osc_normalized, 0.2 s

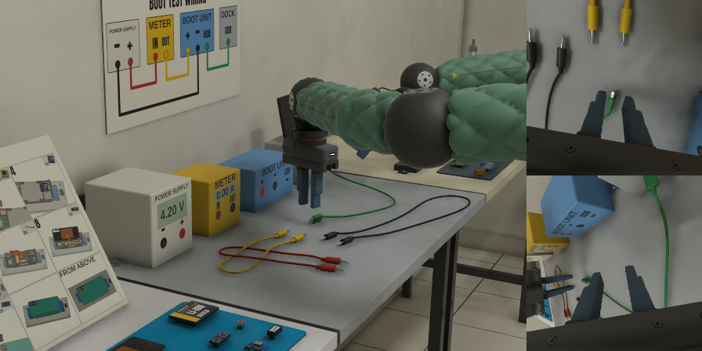R 761 -533 868, 58 43 -69, -23 -73 -65, 30. L 839 -289 815, 0 0 -100, 84 -54 0, 22. Base. Camera 588 1404 1349, 19 -94 -27, -98 -20 1

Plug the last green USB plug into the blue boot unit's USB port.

[-0.034, 0.030, 0.011, 0.079, -0.023, -0.001, 0.46, 0.000, 0.000, 0.000, 0.000, 0.000, 0.000, 0.60, 0.000, 0.000, 0.000]
